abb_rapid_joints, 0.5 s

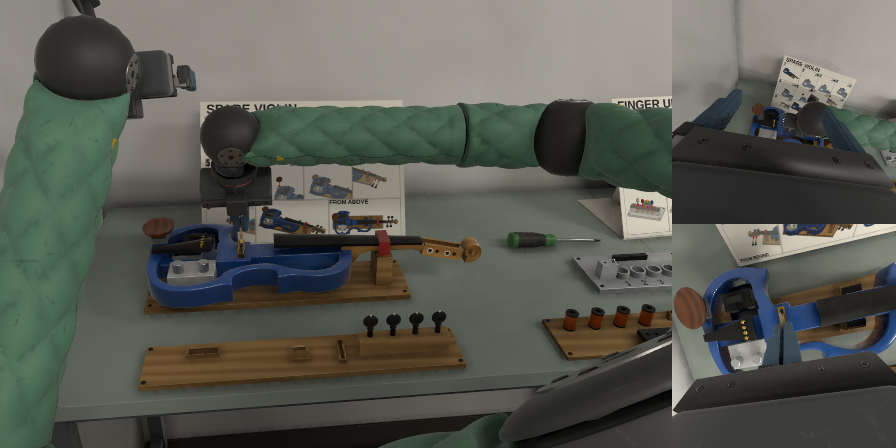R joints 78 8 -84 78 -128 92 90, 910 138 999, 39 -16 -91, -38 -92 0, 2. L joints 39 38 -9 123 -132 75 16, 806 292 1282, 85 -39 -36, -40 -92 6, 110. Torso joints 744. Base. Camera 16 451 1503, 77 -43 -47, -48 -88 1
T_ROB_R: MoveAbsJ [78.2,8.2,-83.5,77.6,-127.9,91.9,90.2], vmax, fine, tool0;
T_ROB_R: g_MoveTo 2.2;
T_ROB_L: MoveAbsJ [38.6,37.9,-9.0,122.8,-131.5,74.8,16.2], vmax, fine, tool0;
T_ROB_L: g_MoveTo 110.0;
Set_torso [744.2];
Set_base [0.0,0.0,0.0];

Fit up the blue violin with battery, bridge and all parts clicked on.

T_ROB_R: MoveAbsJ [77.6,7.8,-84.0,75.7,-128.7,90.2,89.4], vmax, fine, tool0;
T_ROB_R: g_MoveTo 0.0;
